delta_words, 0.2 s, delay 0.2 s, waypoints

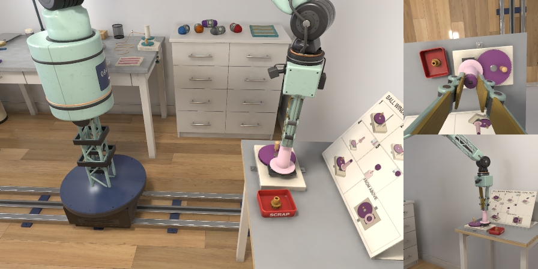R 261 503 707, 0 100 0, 27 0 96, 28. Camera 1457, 0 58 82, 100 0 0

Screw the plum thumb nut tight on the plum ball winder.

R right 0 cw 2 open 10
